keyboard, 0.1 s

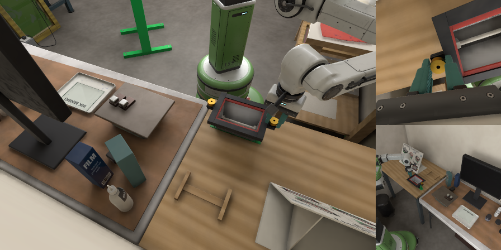R 264 560 410, 0 100 0, -83 0 55, 26. Base. Camera 692, -2 81 58, 100 3 0

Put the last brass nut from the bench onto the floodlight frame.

> e6 z15
